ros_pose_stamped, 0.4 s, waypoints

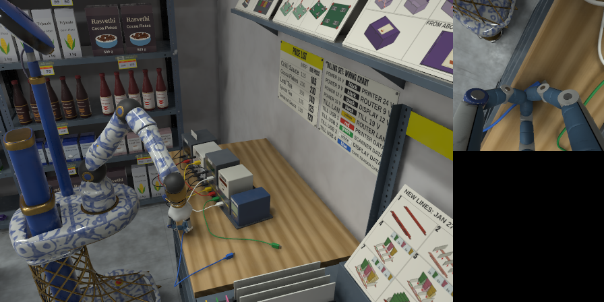R 332 -319 867, 14 17 -98, 97 -20 10, 0, tips 0 -11 134, 7 0 140, -5 -1 139. Base. Camera 7 -1402 1790, 38 80 -46, 90 -44 -2
pose: {position: {x: 0.3316, y: -0.3192, z: 0.8674}, orientation: {x: -0.768, y: -0.631, z: -0.109, w: 0.023}}
gripper: {position: 0.0000}
thumb: {thumb_x: 0.0000, thumb_y: -0.0112, thumb_z: 0.1336}
index: {index_x: 0.0071, index_y: -0.0002, index_z: 0.1397}
middle: {middle_x: -0.0054, middle_y: -0.0005, middle_z: 0.1387}
base: {forward: 0.0000, left: 0.0000, turn_left: 0.000}

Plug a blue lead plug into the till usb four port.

pose: {position: {x: 0.3361, y: -0.3191, z: 0.8534}, orientation: {x: -0.735, y: -0.660, z: -0.152, w: 0.029}}
gripper: {position: 0.0147}
thumb: {thumb_x: 0.0000, thumb_y: -0.0058, thumb_z: 0.1302}
index: {index_x: 0.0102, index_y: 0.0108, index_z: 0.1469}
middle: {middle_x: -0.0231, middle_y: 0.0096, middle_z: 0.1496}
base: {forward: 0.0001, left: -0.0005, turn_left: 0.000}
